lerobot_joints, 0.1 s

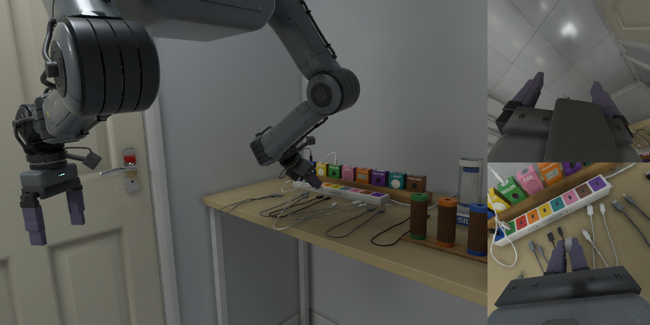R joints -38 5 7 101 72 -50 -133, 71 -533 81, -20 -70 -68, -93 35 -9, 15. L joints -48 5 -6 134 15 -85 23, 160 241 143, 0 0 -100, 50 -87 0, 94. Torso joints 669. Base. Camera -570 451 375, 69 -70 -18, -72 -70 -6
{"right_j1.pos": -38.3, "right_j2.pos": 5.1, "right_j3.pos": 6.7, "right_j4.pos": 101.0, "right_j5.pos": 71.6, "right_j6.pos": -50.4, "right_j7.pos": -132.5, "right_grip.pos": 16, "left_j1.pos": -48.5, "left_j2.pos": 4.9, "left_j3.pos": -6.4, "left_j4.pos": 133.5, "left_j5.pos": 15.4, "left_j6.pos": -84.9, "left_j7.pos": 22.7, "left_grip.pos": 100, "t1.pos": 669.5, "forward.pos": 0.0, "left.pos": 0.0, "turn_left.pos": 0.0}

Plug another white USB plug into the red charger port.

{"right_j1.pos": -39.2, "right_j2.pos": 2.7, "right_j3.pos": 17.5, "right_j4.pos": 110.4, "right_j5.pos": 62.9, "right_j6.pos": -61.6, "right_j7.pos": -128.3, "right_grip.pos": 0, "left_j1.pos": -48.5, "left_j2.pos": 5.1, "left_j3.pos": -6.6, "left_j4.pos": 133.5, "left_j5.pos": 15.4, "left_j6.pos": -84.9, "left_j7.pos": 22.9, "left_grip.pos": 100, "t1.pos": 669.5, "forward.pos": 0.0, "left.pos": 0.0, "turn_left.pos": 0.0}
